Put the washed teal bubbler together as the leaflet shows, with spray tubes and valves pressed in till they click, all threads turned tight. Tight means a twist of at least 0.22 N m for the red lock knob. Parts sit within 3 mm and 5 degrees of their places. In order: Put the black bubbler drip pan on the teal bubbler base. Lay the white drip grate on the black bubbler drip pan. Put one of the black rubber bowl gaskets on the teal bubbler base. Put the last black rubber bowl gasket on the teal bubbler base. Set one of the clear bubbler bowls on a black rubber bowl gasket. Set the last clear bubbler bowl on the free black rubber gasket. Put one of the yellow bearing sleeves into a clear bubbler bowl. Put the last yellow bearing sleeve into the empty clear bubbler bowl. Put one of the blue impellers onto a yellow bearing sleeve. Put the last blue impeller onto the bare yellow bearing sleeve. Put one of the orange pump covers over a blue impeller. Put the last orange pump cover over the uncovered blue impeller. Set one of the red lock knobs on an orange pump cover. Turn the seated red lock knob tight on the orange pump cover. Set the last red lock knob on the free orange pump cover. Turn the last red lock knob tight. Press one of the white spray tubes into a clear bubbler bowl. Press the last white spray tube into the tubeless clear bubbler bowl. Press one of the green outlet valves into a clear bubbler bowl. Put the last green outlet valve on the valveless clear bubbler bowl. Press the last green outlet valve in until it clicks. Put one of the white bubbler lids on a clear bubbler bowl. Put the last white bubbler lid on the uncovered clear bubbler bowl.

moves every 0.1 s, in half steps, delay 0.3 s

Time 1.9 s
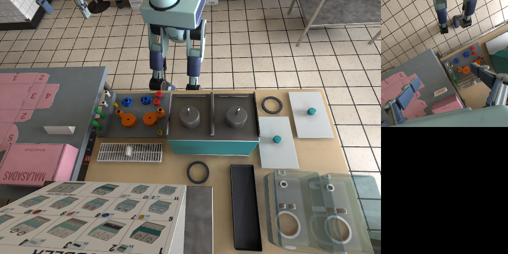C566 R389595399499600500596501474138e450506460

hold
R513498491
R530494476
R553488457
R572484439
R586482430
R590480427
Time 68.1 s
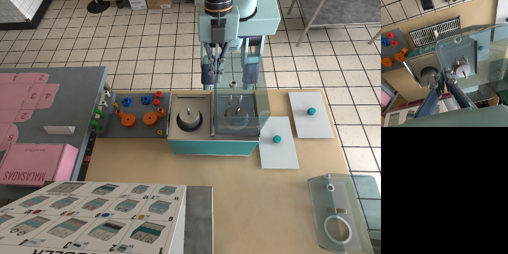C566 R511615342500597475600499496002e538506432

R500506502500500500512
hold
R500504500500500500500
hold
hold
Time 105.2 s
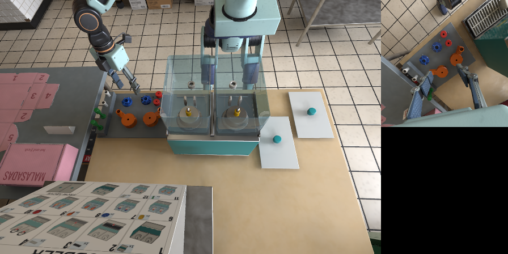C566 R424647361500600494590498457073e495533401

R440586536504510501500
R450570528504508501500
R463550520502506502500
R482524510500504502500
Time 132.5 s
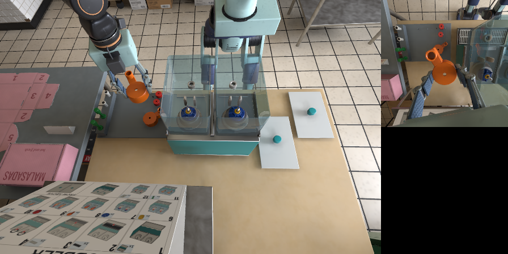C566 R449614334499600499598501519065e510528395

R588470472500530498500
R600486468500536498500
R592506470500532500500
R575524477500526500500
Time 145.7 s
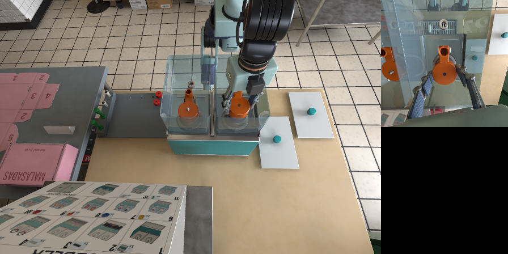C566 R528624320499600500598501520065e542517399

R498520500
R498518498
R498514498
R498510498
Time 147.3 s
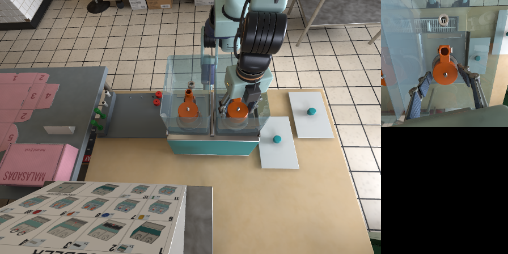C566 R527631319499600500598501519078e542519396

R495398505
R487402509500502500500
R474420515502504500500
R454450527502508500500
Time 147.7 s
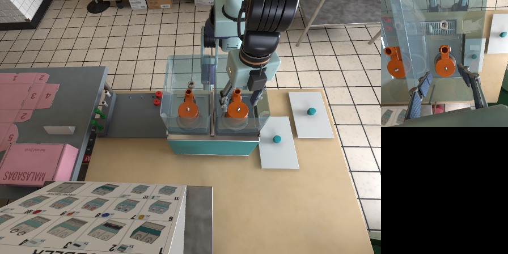C566 R527616319499600499598501519078e542516400

R432474538500512500500
R414490552500514500500
R403496558500516500500
R396498561500518500500
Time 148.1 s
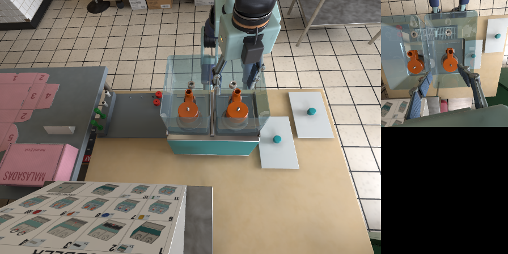C566 R519601324499600499599501515078e541513407

R394498562500520500500
R395498559502518500500
R396500561502518500500
R394500562500518500500
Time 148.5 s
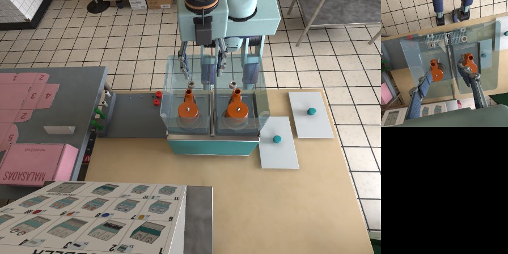C566 R498600337499600499600501502078e536510414

R398498561500518500500
R399500559500518502500
R406504553500516502500
R425518543500514502500
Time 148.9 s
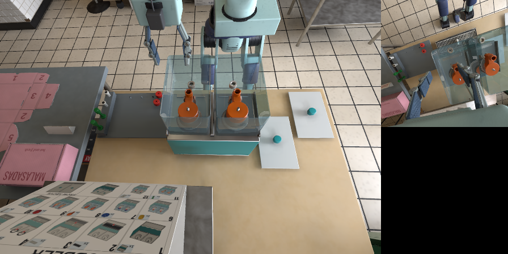C566 R475600350500600499599500488078e531510416

R445538531500510500500
R461570520500508502500e480514473
R472598514
R480612510500502502500
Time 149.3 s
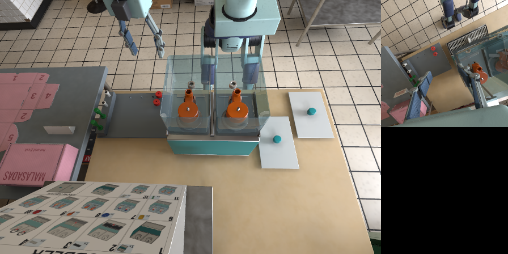C566 R457602361500600499597500477078e525512415

R482618510500504500500
R482620510500504500500
R483620509500504502500
R483618509
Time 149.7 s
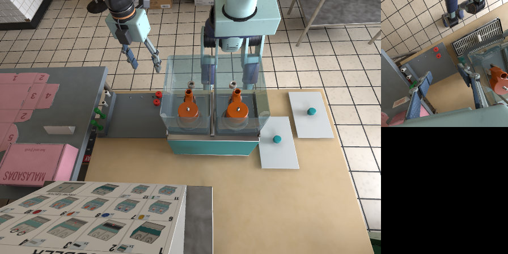C566 R451624364500600500597500474078e519516408

R482618510498502502500
R481616508498504500500
R483612509
R487590507
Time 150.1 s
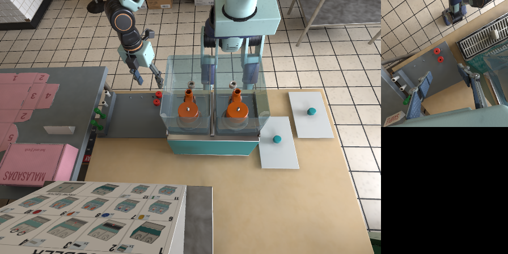C566 R447650366500600500596500472078e510525399

R491568506498502502500
R494534501
R500510500
R500498500500500500500
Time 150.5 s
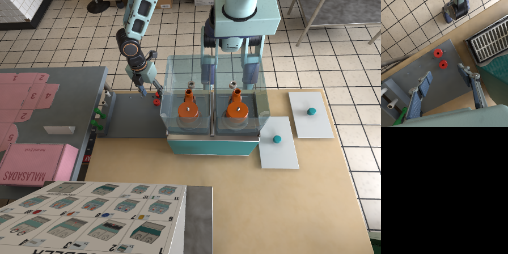C566 R443673368500600500595500470078e499537393

R500498500
hold
R500504500500500500474
R501518504
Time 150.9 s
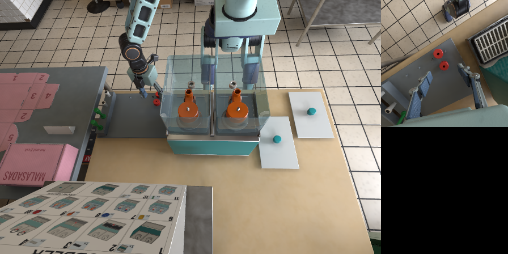C566 R443675368500600499595500469078e497539392

R501536506500498500500
R503544506
R500542502
R500532500
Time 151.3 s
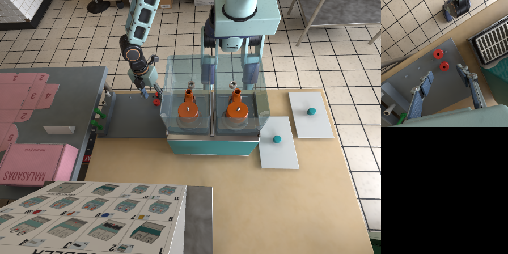C566 R443678369500600499595500469066e496540392

R500522500
R500510500
hold
R500500500
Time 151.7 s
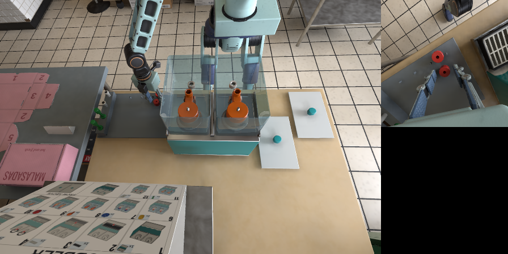C566 R443686369500600500595500470052e492545390

hold
R500500500502500500460
R500500500502500500460
R500500500500500500460
R500500502500500500460
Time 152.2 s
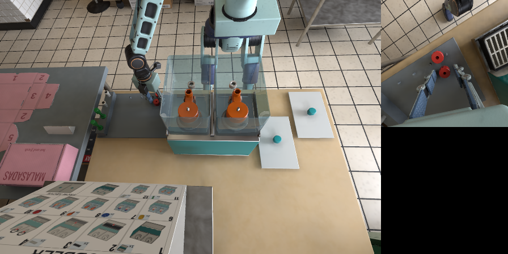C566 R443687369500600500595500470052e492546390

R500500500500500500466
hold
R500500500
hold
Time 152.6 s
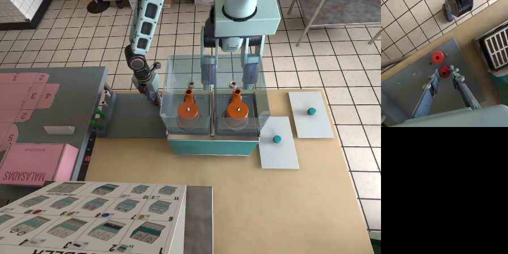C566 R443687369500600500595500470030e492546390

hold
R502480498500498500500
R503458493500492500500
R507434484500480500500
R509420476500468500500e539454511
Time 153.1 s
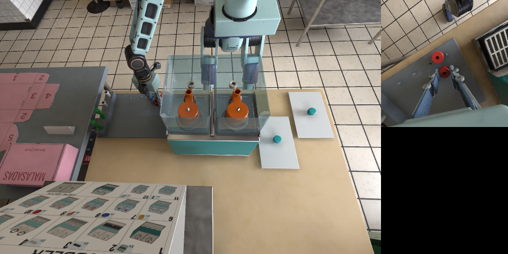C566 R443687369500600500595500470030e492546390

R514410467500458500500
R517404460500452500500
R517402460500450500500
R517400460500448500500
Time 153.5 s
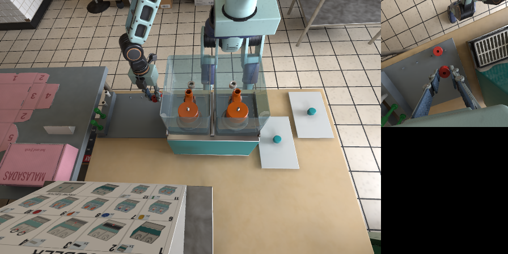C566 R445671365500600500599500488030e498538392

R519402462500448500500
R521402461500448500500
R523402461502448500500
R525402460502448500500
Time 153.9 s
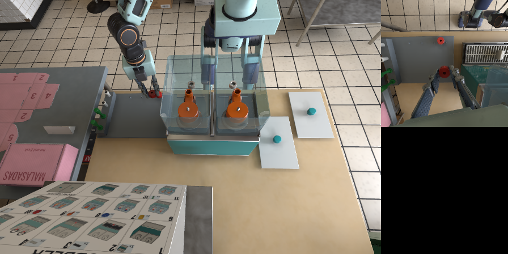C566 R449650356499600499596501526030e506528398

R525402462500450498500
R526402464500448498500
R526402466500448500500
R530406466500448500500
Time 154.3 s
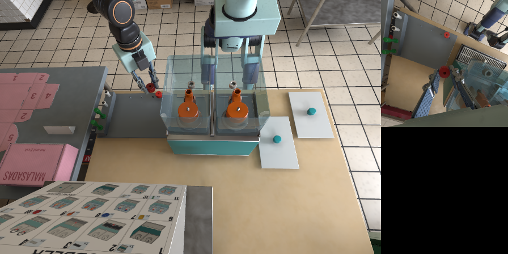C566 R454628348499600500579501561030e512522403

R535414462500442500500
R539428460500436498500
R548452456500424498500
R556480454500414500500
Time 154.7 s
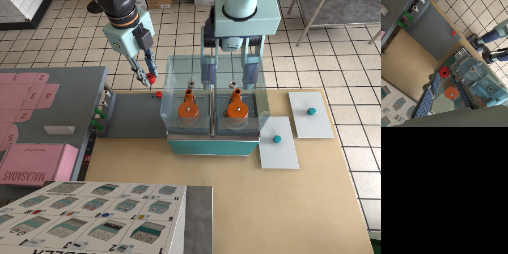C566 R460607340499600500549501587030e515518407

R561502455500414500500
R561518459500416500500
R555542467498426500500
R548560474498436500500
